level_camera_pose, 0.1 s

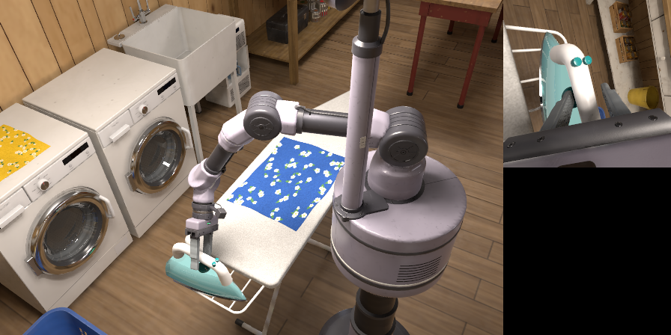R -255 1161 821, -12 80 -59, -44 -57 -69, 51. Camera 2137, -6 68 73, 100 8 0
R436790455488580441456443431051

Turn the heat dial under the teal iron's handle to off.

R434791455487580441456442431052
